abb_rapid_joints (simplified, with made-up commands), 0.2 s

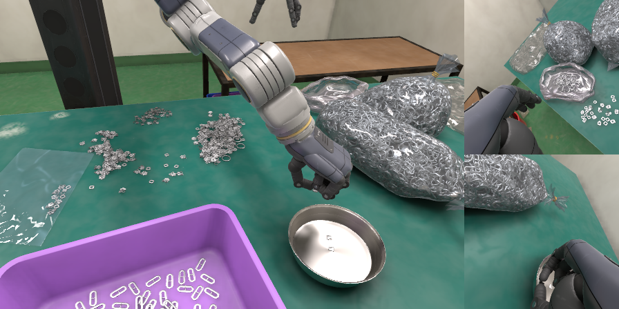R joints -5 39 69 73 -5 -68 -58, 523 -435 64, 0 0 -100, 99 -11 0, 0, tips 18 35 106, 19 55 108, 6 44 64, -10 41 58, -22 41 52. L joints -27 14 3 120 -15 -99 17, 427 89 213, 0 0 -100, -100 0 0, 96, tips 15 12 123, 21 -106 124, 4 -106 125, -13 -107 122, -28 -104 102. Torso joints 615. Camera 410 -833 438, -7 79 -61, 99 12 4
T_ROB_R: MoveAbsJ [-5.0,39.1,69.1,73.5,-5.3,-68.3,-58.2], v10, fine, tool0;
T_ROB_R: g_MoveTo 0.0;
T_ROB_R: Set_thumb [18.0,35.5,106.3];
T_ROB_R: Set_index [18.6,55.4,108.0];
T_ROB_R: Set_middle [6.4,44.3,64.4];
T_ROB_R: Set_ring [-9.7,41.4,57.7];
T_ROB_R: Set_little [-21.7,41.0,52.1];
T_ROB_L: MoveAbsJ [-26.9,13.6,2.6,120.1,-15.1,-98.7,17.1], v10, fine, tool0;
T_ROB_L: g_MoveTo 96.0;
T_ROB_L: Set_thumb [15.0,12.0,123.1];
T_ROB_L: Set_index [21.1,-105.7,124.2];
T_ROB_L: Set_middle [4.0,-106.2,125.3];
T_ROB_L: Set_ring [-12.6,-106.9,121.5];
T_ROB_L: Set_little [-28.2,-104.4,102.2];
Set_torso [615.4];

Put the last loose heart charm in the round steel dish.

T_ROB_R: MoveAbsJ [2.5,44.1,68.6,66.2,-10.1,-63.2,-56.4], v300, fine, tool0;
T_ROB_R: Set_thumb [17.6,39.3,104.0];
T_ROB_R: Set_index [19.2,52.7,105.9];
T_ROB_R: Set_middle [6.4,44.4,64.5];
T_ROB_R: Set_ring [-9.8,41.2,57.9];
T_ROB_R: Set_little [-21.3,40.6,52.3];
T_ROB_L: MoveAbsJ [-26.9,13.7,2.6,120.1,-15.1,-98.9,17.1], v10, fine, tool0;
